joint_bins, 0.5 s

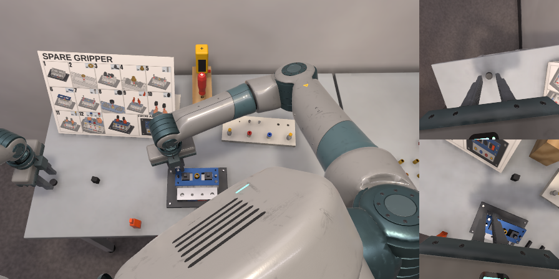R joints 64 15 -98 104 62 -85 95, 464 6 76, 0 -4 -100, -4 -100 4, 16. L joints 78 52 -119 89 81 -52 -65, 570 408 36, 0 0 -100, 96 -29 0, 39. Torso joints 929. Base. Camera 72 36 1053, 42 -15 -90, -31 -95 1

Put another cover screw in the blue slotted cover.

132 135 132 136 133 125 129 29 128 128 128 128 128 128 128 79 128 128 128 128
